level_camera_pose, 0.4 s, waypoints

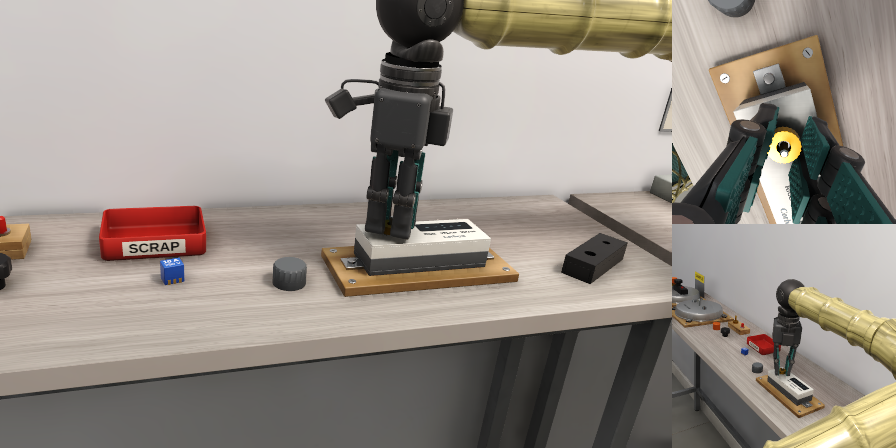R 84 259 625, -1 100 0, 29 0 96, 21. Camera 1183, 3 40 91, 100 -7 0
R521565406499600500529500596021

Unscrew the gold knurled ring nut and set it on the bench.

R521564406499600500518500598000
